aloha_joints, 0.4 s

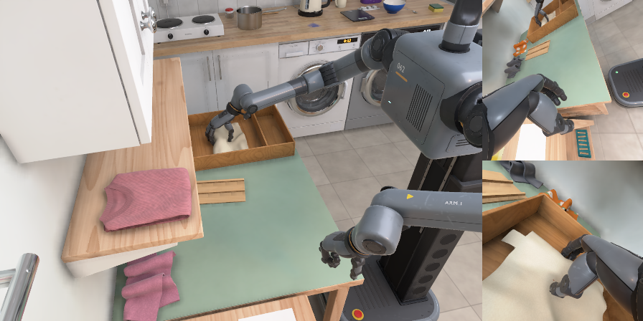R joints 14 50 -20 80 45 -44 12, 616 -446 847, 2 0 -100, 100 1 2, 55, tips 18 12 124, 27 82 125, 6 85 125, -16 86 121. L joints 12 104 -34 135 96 -41 -27, 393 296 962, -10 19 -98, -43 88 21, 43, tips 17 -17 124, 26 -77 125, 6 -76 125, -13 -40 67. Torso joints 736. Base. Camera 681 720 1699, -9 -76 -64, -99 16 -5
[0.201, 1.809, -0.596, 2.361, 1.675, -0.721, -0.468, 0.45, 0.017, -0.017, 0.124, 0.026, -0.077, 0.125, 0.006, -0.076, 0.125, -0.013, -0.040, 0.067, 0.245, 0.870, -0.352, 1.395, 0.784, -0.762, 0.210, 0.57, 0.018, 0.012, 0.124, 0.027, 0.082, 0.125, 0.006, 0.085, 0.125, -0.016, 0.086, 0.121, 0.736, 0.000, 0.000, 0.000]

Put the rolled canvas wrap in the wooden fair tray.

[0.203, 1.807, -0.596, 2.361, 1.673, -0.725, -0.464, 0.44, 0.017, -0.017, 0.124, 0.026, -0.077, 0.125, 0.006, -0.076, 0.125, -0.013, -0.040, 0.067, 0.240, 0.868, -0.353, 1.393, 0.785, -0.755, 0.207, 0.42, 0.018, 0.026, 0.123, 0.026, 0.076, 0.125, 0.006, 0.079, 0.124, -0.016, 0.084, 0.121, 0.736, 0.000, 0.000, 0.000]
